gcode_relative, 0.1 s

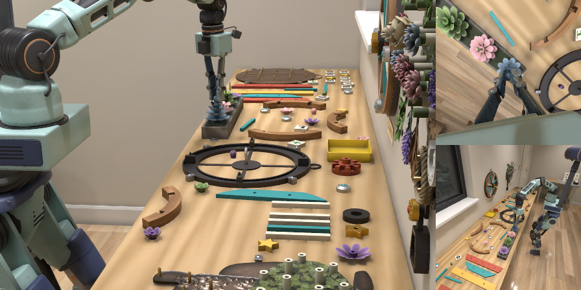R 337 615 928, 3 4 -100, 82 -57 0, 16. Base. Camera 645 -1358 1368, -15 95 -29, 99 15 -3

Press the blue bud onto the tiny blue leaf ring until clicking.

G91 G1 X0.0 Y-0.3 Z-3.7 A0.0 B0.0 C0.0 S10.1
